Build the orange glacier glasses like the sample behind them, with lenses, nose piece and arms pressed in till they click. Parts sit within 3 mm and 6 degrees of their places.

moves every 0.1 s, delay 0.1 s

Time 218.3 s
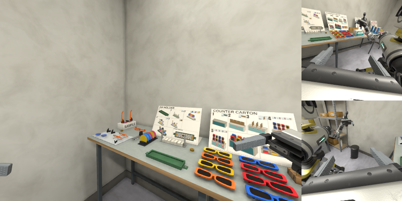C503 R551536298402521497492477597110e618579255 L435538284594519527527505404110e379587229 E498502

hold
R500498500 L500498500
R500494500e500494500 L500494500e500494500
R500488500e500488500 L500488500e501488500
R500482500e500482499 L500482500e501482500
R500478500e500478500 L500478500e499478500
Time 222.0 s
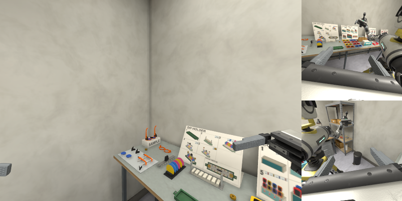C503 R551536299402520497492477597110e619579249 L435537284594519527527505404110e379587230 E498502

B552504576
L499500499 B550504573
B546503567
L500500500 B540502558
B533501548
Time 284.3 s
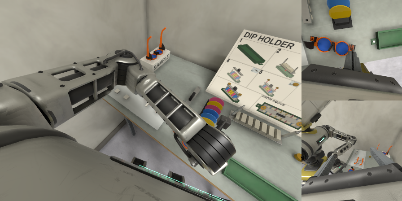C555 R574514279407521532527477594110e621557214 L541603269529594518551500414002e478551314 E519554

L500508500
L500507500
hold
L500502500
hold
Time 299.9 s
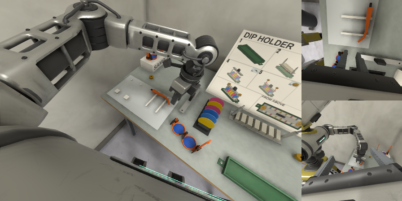C555 R573514279407521532527477594110e621557214 L524593315482598500569512571026e463528323 E519554

L489507523515497512500
L490507523515498511500
L490507522516498511500
L490506521515497511500
L491506520514497511500
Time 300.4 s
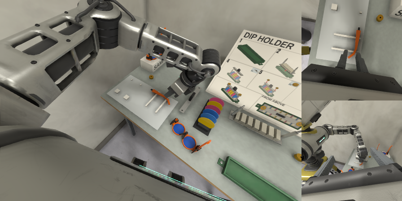C555 R573514279407521532527477594110e621557214 L518597327461589526564505577026e471526320 E519554

L493509516511498508500
L496514509506499504500
L498513503503500502500
L499507501
hold
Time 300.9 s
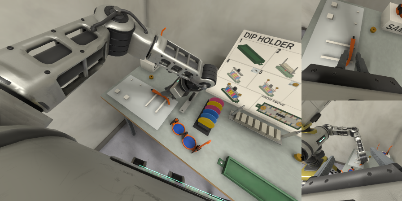C555 R573514279407521532527477594110e621557214 L515602334450578538560500580026e477529318 E519554

hold
L500507500
L500515500
L500516500
L500513500
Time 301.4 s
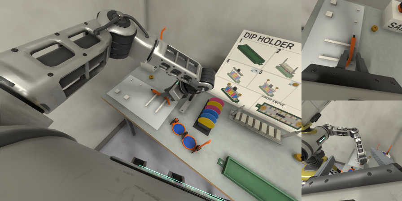C555 R574514279407521532527477594110e621557214 L515606334450578538561500579026e478531318 E519554

L500512499
L500510500
L500506500
hold
hold
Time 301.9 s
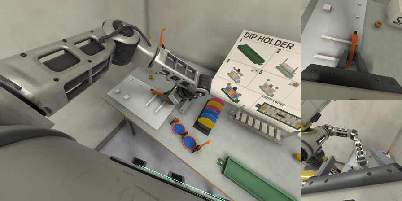C555 R573514279407521532527477594110e621557214 L515611334450578538561500580026e479535317 E519554

hold
L500500500500500500474
hold
hold
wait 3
L500488499499500499500
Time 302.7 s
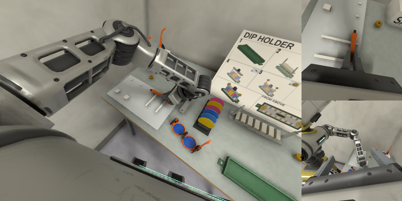C555 R573514279407521532527477594110e621557214 L515611334450577538561500579010e479535317 E519554

L501478498498500499500
L502479495494501496500
Re500501500 L504488492489502492500e484487507
L504492490486502490500
L505492488485503489500
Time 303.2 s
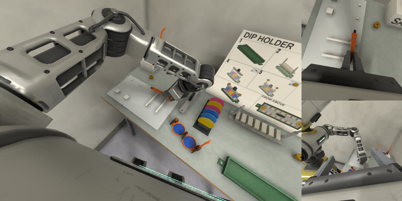C555 R574514279407520532527477594110e621557214 L516604332456584532562503578010e474529319 E519554

L505492487485503489500
L505491487486502489500
L505492487486502489500
L505492487485503488500
L506492487485503488500
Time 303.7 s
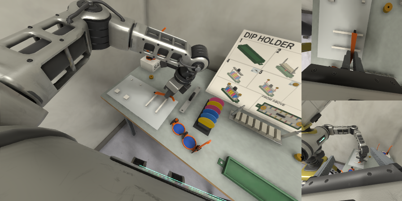C555 R574514279407520532527477594110e621557214 L518599325475596510567510573010e462527323 E519554

L506491487486503488500
L506491486486503488500
L505490486487503488500
L506491486487503488500
L506491486487503487500
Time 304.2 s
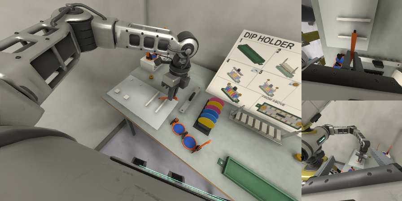C555 R574514279407520532527477594110e621557214 L522594318497599485574512566010e451530324 E519554

L506490486487503487500
L505489486487503487500
L505490486487503487500
L506490486487502486500
L506490486487502486500
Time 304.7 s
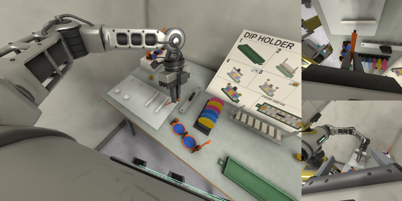C555 R574514279407520532527477594110e621557214 L525589310519590461580509559010e443536324 E519554

L506490486488503486500
L506490486488502486500
L505490486488502486500
L504493489489502488500
L503498491492502490500
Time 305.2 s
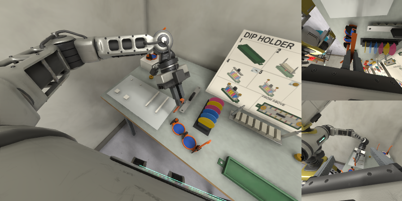C555 R574514279407521532527477594110e621557214 L528583303538572442584500555010e436545321 E519554

L502508494495501494500
L501516497
L501513499
hold
hold
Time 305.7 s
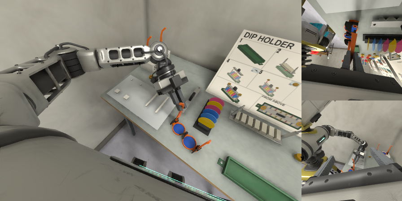C555 R573514279407521532527477594110e621557214 L529587300543562435584497553010e434551319 E519554

hold
L498503500501499500500
L497506500
L498507500
L499506500
L500505500
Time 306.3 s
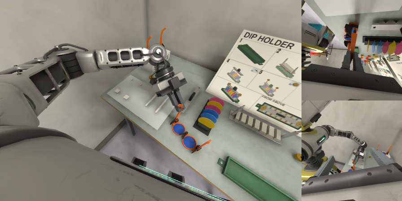C555 R574514279407521532527477594110e621557214 L528589300544563436584496554010e433552319 E519554

L500505500
hold
hold
hold
L500501499
L501499499
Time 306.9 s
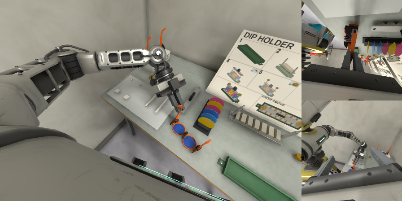C555 R574514279407521532527477594110e621557214 L528590300544563436584496554010e434552319 E519554

L501501499
L500503499
L500503500
hold
L500500500
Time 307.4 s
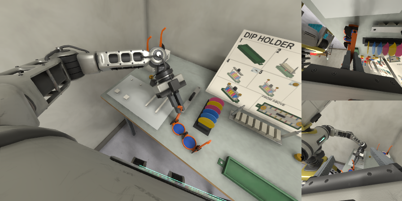C555 R573514279407520532527477594110e621557214 L528591300544563436584496554010e434552319 E519554

hold
L500501500
L500505500
L500508500
L500506500
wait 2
